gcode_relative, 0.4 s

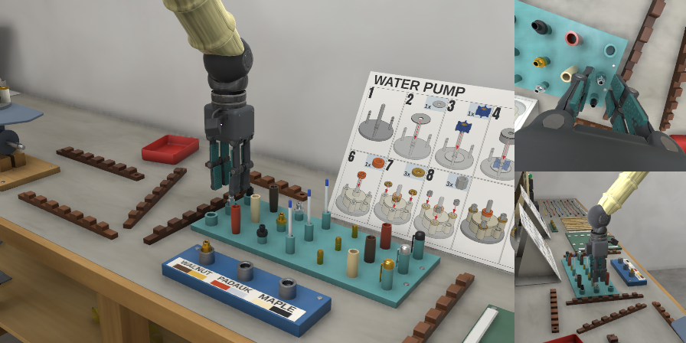R 846 -50 84, 0 0 -100, -17 98 0, 32. Base. Camera 185 -852 509, 63 69 -37, 74 -67 0

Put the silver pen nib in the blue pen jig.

G91 G1 X3.5 Y2.3 Z-12.2
